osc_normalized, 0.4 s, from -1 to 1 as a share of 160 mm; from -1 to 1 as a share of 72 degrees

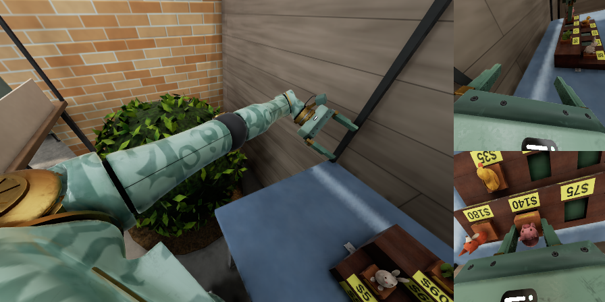R 389 -475 904, -1 1 -100, 47 88 1, 46. L 686 -15 977, -2 -95 -31, -86 18 -47, 110. Base. Camera 175 50 1280, 58 44 -68, 60 -80 0

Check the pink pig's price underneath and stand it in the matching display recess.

[0.006, -0.006, -0.024, 0.000, 0.000, 0.000, 0.35, 0.000, 0.000, 0.000, 0.000, 0.000, 0.000, -1.00, 0.000, 0.000, 0.000]
